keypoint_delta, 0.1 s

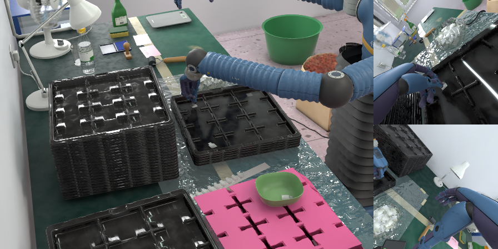R -10 796 2109, 0 100 0, -96 0 -29, 116, tips 15 -27 139, 23 111 142, 6 111 142, -11 112 137. L -32 1064 1755, 3 100 -7, 42 -8 -90, 0, tips 24 -61 140, 22 -72 142, 5 -24 101, -8 -21 90. Camera 1919, -3 55 83, 100 6 0

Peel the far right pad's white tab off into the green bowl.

R500500500499500500499500500 L503490490500501499496501508t501496499i500505499m500500499r500500500
